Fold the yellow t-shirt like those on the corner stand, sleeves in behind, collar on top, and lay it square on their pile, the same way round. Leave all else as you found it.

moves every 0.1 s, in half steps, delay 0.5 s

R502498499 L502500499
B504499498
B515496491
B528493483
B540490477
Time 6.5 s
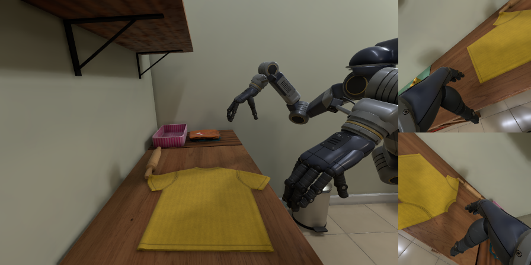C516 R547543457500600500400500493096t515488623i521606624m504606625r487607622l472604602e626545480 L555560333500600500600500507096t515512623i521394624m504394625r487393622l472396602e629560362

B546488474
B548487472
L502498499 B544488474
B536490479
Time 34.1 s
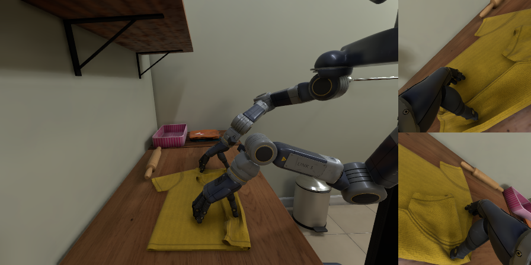C516 R511595433500600500404500529096t515484621i521605625m504604625r488603622l472600605e583531489 L507595366500600500600500493091t516507624i521404625m504398625r487403622l473403606e604573362

R505500497t500505501m500498500 L499506496500500502500t501503499m500502500r500505500l500504501
Rt500503501i500503499 Lt500504499i500499499m500503500r500506500l500506501
Rt500502500 Lt500502499i500501499m500504500r500507500l500506500
Ri501504498 Li500502499m500504500r500507500l500505500
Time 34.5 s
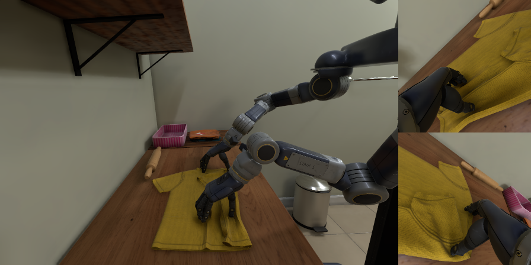C516 R513595433500600500404500529096t515489623i521602625m504605625r488603622l472601604e583532489 L509594366501600500600499493061t515488627i521416627m504408626r488408622l473409609e605574362

Li500503500m500504500r500506500l500505500
Ri501505498 Lm500504500r500505500l500504500
L502504499i500502500l500503500
Ri500506497 Li500502500m500502500r500502500l500502500
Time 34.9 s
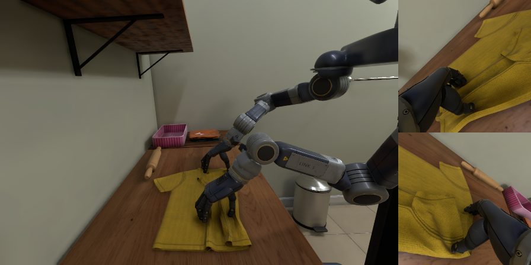C516 R513595432500600500404500529092t516494624i521599626m504603625r488603622l472601604e584532489 L508595366500600500600500493059t515488625i521416626m504411625r488415622l473414610e605574361

Ri500506497 Lm500502500r500502500l500502500
Ri500507496 Lt501500500
Ri500508496 Li500501500m500502500r500502500
Ri500503498 Li500501500l500501500
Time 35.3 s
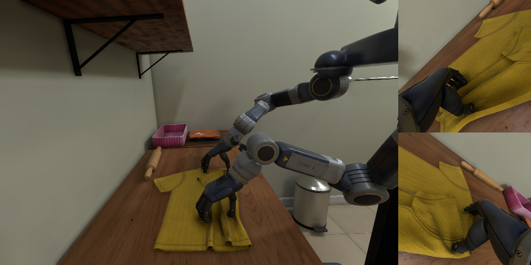C516 R513595432500600500404500529092t516494624i521600626m504603625r488603622l472601604e584532489 L508595366500600500600500493055t515488624i521419625m504416625r488422622l473420609e605574361

Ri500498502
Ri500495503m500499501 Lt500499500i500501500m500501500r500501500l500501500
Ll500501500
Rm499499501 Li500501500m500501500
Lr500501500l500501500
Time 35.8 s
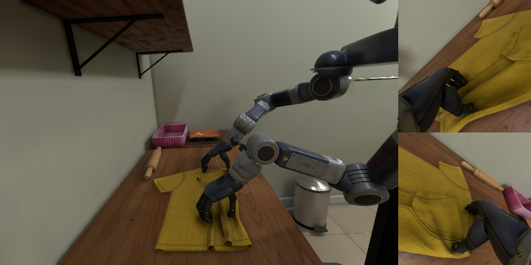C516 R513595432500600500404500529095t515494624i521606623m504603625r488603622l472601604e584532489 L508595366500600500600500493053t515488624i521421625m504418625r488424622l472422609e605574361

Li500501500m500501500
Rm500499500
Lm500501500
Li500501500l500501500
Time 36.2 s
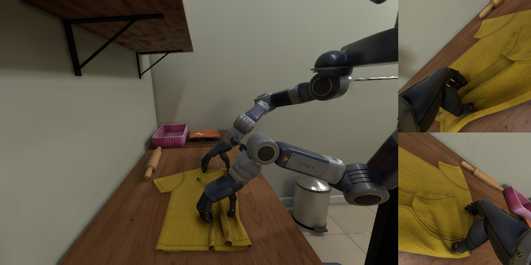C516 R513595432500600500404500529094t515495624i521604625m504603625r488603622l472601604e584532489 L508595366500600500600500493052t515487624i521421625m504419625r488426622l472423609e605574361

hold
Lm500501500
Rm500499499 Lt500499500r500501500
Lt500502500i500497500m500498500r500497501l500497500
L501500496t500510501i500488501m500490501r500486501l500487500
Rm500501500 Lt500517500i500481500m500483500r500479500l500478497
Lt500517500i500483500m500484500r500479499
Ri500499500 Lt501513499i500490499m500487499r500487499l501492497
Lt501508499m500492499l500496498
Lt501505499m500495499
Lm500497499
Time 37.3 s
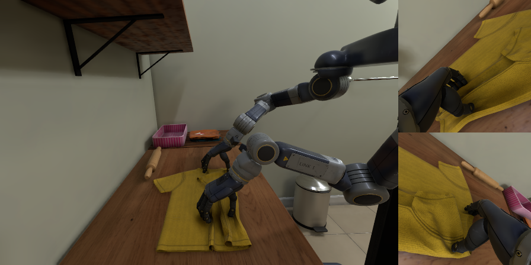C516 R513595432500600500404500529092t516495624i521603625m504601625r488603622l472601604e584532489 L508595366500600500600500493057t515489625i521418626m504417626r488422623l472420610e605574361

Lt500495501i500502500m500502500r500505500l500503502
Lt500488502i500505501m500505501
Lt500484503i500507502m500506501
Lt500488502i500505501r500502500l500502501
